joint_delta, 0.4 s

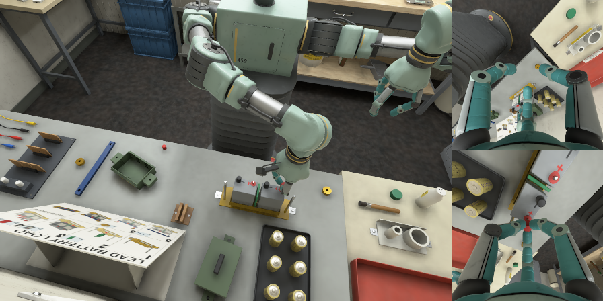R joints 104 -16 -106 58 -98 98 40, 501 163 146, 0 0 -100, -100 0 0, 9, tips 0 -12 146, 10 6 146, -12 7 146. L joints 120 79 -80 126 -130 161 59, 286 389 300, 0 0 -100, 26 96 0, 46, tips 0 31 146, 26 -15 146, -27 -16 146. Torso joints 367. Base. Camera 859 58 776, -56 -11 -82, -22 98 2

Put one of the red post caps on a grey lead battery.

R486500496504494487510491t500512494i485493492m517491489 L500500500500500500500499t500500500i500500500m500500500 B500500500
